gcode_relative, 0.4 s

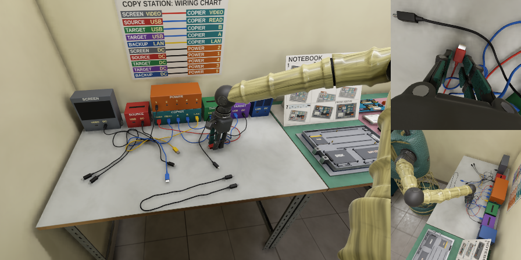R 685 -310 821, -1 10 -99, 99 11 0, 27. Base. Head -18 40. Camera 130 -27 1413, 73 -24 -64, -31 -95 0

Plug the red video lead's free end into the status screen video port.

G91 G1 X0.8 Y-5.8 Z-0.4 A0.0 B0.0 C0.0 S26.9
